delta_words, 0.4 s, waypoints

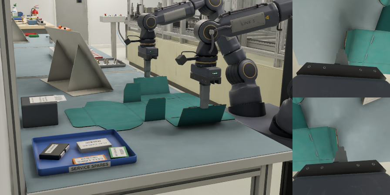R 5 314 1622, 0 100 0, -34 0 94, 0. L 180 315 1146, 0 100 -1, -34 1 94, 0. Base. Camera 397, 0 25 97, 100 0 0

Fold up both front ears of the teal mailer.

R right 47 up 3 away 31 tipaway 0 open 1 L right 56 up 4 away 6 tipaway 0 B500500500
